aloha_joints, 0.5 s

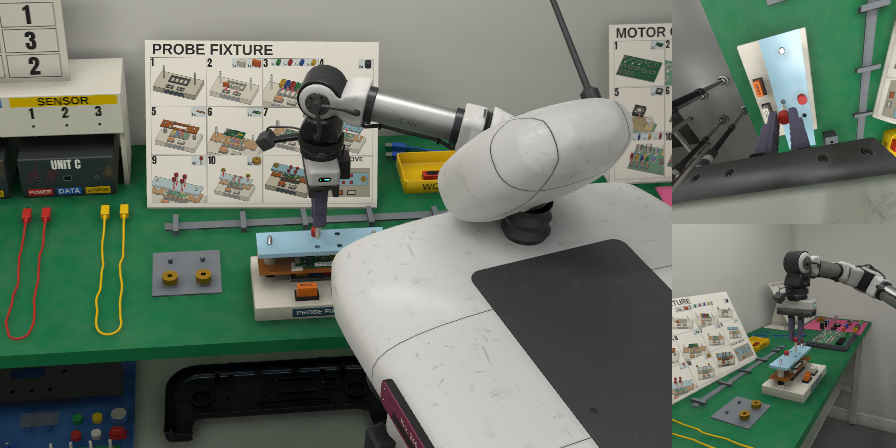R joints 53 110 -76 106 -66 97 -19, 691 30 156, 0 0 -100, 97 -26 0, 15. Torso joints 506. Camera -642 568 1205, 74 -32 -60, -37 -93 3
[0.934, 1.927, -1.322, 1.844, -1.157, 1.696, -0.328, 0.13, 0.506]

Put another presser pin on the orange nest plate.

[0.937, 1.917, -1.333, 1.860, -1.168, 1.683, -0.322, 0.10, 0.506]
